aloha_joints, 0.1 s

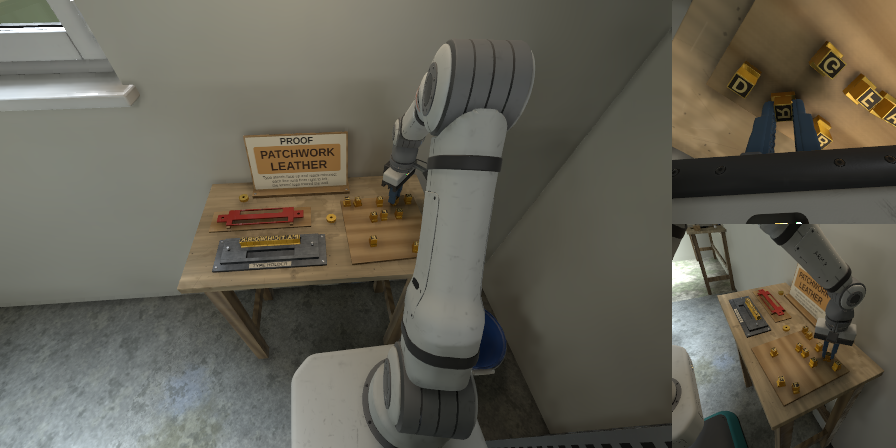R joints 12 31 102 0 46 -55, 585 -108 833, 0 0 -100, -69 72 0, 16. Torso joints 391. Camera 1 141 1419, 64 -7 -76, -11 -99 0
[0.202, 0.548, 1.780, -0.004, 0.810, -0.966, 0.14, 0.391]

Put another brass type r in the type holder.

[0.202, 0.541, 1.777, -0.004, 0.820, -0.966, 0.00, 0.391]
